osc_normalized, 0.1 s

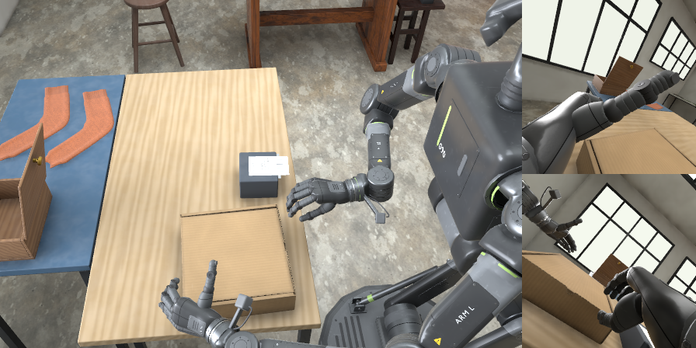R 364 -89 106, 72 6 -70, 69 9 72, 30, tips 15 24 125, 21 69 126, 4 69 126, -12 70 122, -27 72 109. L 632 108 119, 10 -90 -42, -97 1 -26, 44, tips 123 -19 41, 21 -77 125, 4 -78 125, -13 -78 121, -29 -103 103. Base. Camera 509 689 1088, -4 -69 -73, -100 7 0

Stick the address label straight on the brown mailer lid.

[-0.027, -0.067, 0.002, 0.000, -0.071, -0.003, 0.38, 0.000, 0.000, 0.000, 0.000, 0.000, 0.000, 0.000, 0.000, 0.000, 0.000, 0.000, 0.000, 0.000, 0.000, 0.000, -0.021, 0.014, 0.001, 0.056, -0.063, -0.030, 0.09, 0.000, 0.000, 0.000, 0.000, 0.000, 0.000, 0.000, 0.000, 0.000, 0.000, 0.000, 0.000, 0.000, 0.000, 0.000, 0.000, 0.000, 0.000]
